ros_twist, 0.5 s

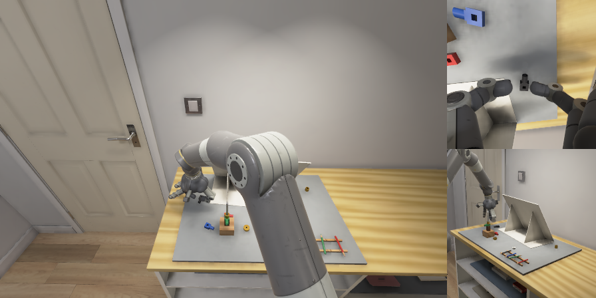R 570 373 871, 13 -1 -99, 13 99 1, 26, tips 0 -26 158, 30 123 158, 0 23 160, -30 125 157. Base. Camera 27 171 1573, 80 12 -59, 16 -99 0

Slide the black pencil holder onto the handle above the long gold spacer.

twist: {linear: {x: 0.080, y: 0.013, z: -0.031}, angular: {x: 0.00, y: -0.06, z: 0.01}}
gripper: {position: 0.026}
thumb: {thumb_x: 0.000, thumb_y: 0.000, thumb_z: 0.000}
index: {index_x: 0.000, index_y: 0.000, index_z: 0.000}
middle: {middle_x: 0.000, middle_y: 0.000, middle_z: 0.000}
ring: {ring_x: 0.000, ring_y: 0.000, ring_z: 0.000}
cmd_vel: {linear: {x: 0.000, y: 0.000}, angular: {z: 0.000}}
